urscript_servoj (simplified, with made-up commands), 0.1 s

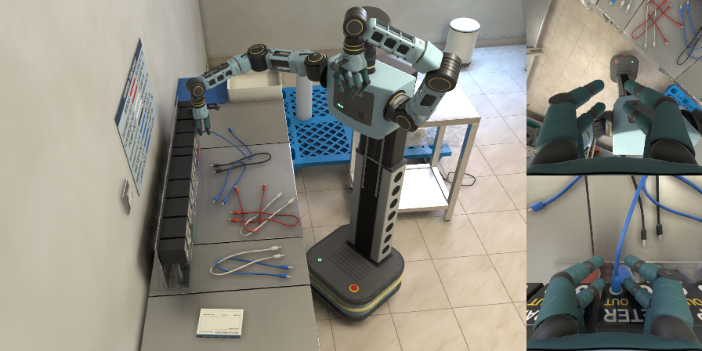R joints 77 75 -88 65 93 -81 -64, 448 -570 1028, -4 3 -100, 59 81 0, 26, tips 19 -21 131, 19 21 131, -19 21 131, -19 -21 131. L joints 168 30 -118 84 -28 115 -39, 316 154 1500, 0 0 -100, 0 -100 0, 26, tips 19 21 131, 19 -21 131, -19 -21 131, -19 21 131. Torso joints 840. Base. Camera 1325 1016 2325, -45 -60 -67, -77 64 -6
right: servoj([1.3470, 1.3137, -1.5419, 1.1393, 1.6185, -1.4144, -1.1202])
right: rq_move(195)
right: set_thumb([0.019, -0.021, 0.131])
right: set_index([0.019, 0.021, 0.131])
right: set_middle([-0.019, 0.021, 0.131])
right: set_ring([-0.019, -0.021, 0.131])
left: servoj([2.9291, 0.5286, -2.0609, 1.4599, -0.4814, 2.0114, -0.6832])
left: rq_move(197)
left: set_thumb([0.019, 0.021, 0.131])
left: set_index([0.019, -0.021, 0.131])
left: set_middle([-0.019, -0.021, 0.131])
left: set_ring([-0.019, 0.021, 0.131])
set_torso([0.840])
set_base([0.000, 0.000, 0.0000])

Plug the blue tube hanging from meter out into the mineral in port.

right: servoj([1.3800, 1.3652, -1.5219, 1.2234, 1.6023, -1.4645, -1.0851])
right: rq_move(194)
right: set_ring([-0.019, -0.022, 0.131])
left: servoj([2.9314, 0.5314, -2.0607, 1.4630, -0.4809, 2.0117, -0.6822])
left: set_thumb([0.019, 0.021, 0.132])
set_base([0.000, 0.000, 0.0002])
